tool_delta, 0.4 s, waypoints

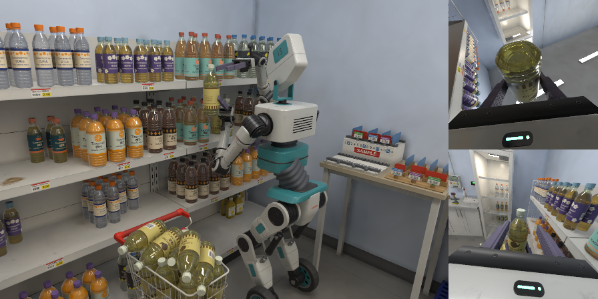R -3 64 1693, -76 18 -63, -63 2 77, 75. L -61 207 1627, -35 -55 -76, 91 -1 -41, 79. Base. Camera 1423, 1 28 96, 100 -3 0

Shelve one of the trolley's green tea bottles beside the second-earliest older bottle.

R508493509501498498500 L487506490497496500491 B500500500
